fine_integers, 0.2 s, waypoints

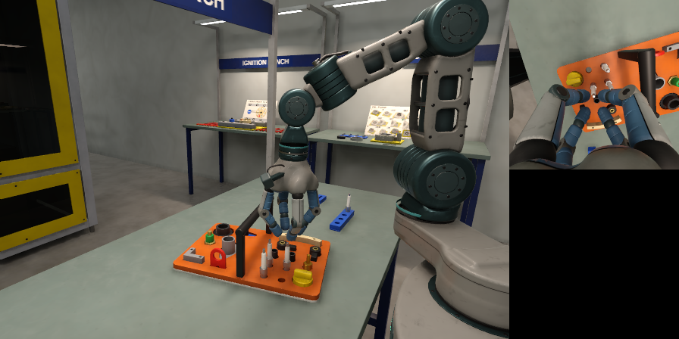R 411 9 118, 3 -1 -100, 70 -71 3, 26, tips 0 -23 157, 23 0 157, 0 22 157, -22 0 157. Base. Camera 131 551 413, 55 -80 -26, -82 -57 1
41123,851,11818,28907,11817,342,2610,0,-2266,15701,2254,0,15733,0,2245,15685,-2238,0,15724,0,0,0

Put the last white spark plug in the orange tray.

41116,-653,13169,28813,11997,270,2605,0,-2273,15699,2326,0,15748,0,2316,15688,-2324,0,15738,0,1,0
